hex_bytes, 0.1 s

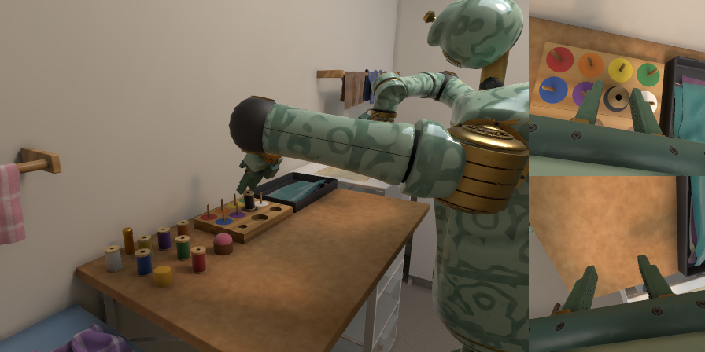R 312 236 989, -12 99 8, -79 -14 60, 55. L -51 283 917, -45 82 35, 62 0 79, 37. Base. Camera 1238, 0 26 96, 100 1 0

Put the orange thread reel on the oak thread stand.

8008008008008008007FB821738805800800800AAE800800800
